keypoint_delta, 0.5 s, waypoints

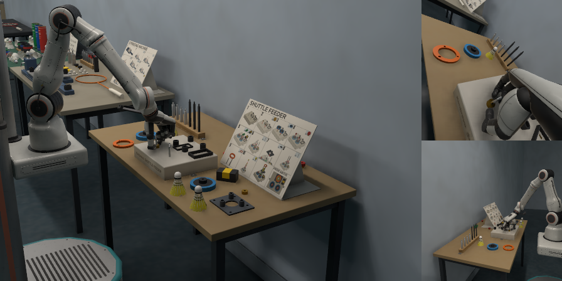R -229 814 2131, 3 100 0, 37 -1 93, 18, tips 24 38 155, 25 94 156, 9 61 101, -14 58 88, -31 56 80. Base. Camera 875, 0 35 94, 100 0 0

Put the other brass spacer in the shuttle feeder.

R504442493495501499501500506t500500500i500501500m500501504r500500505l500500504 B500500500
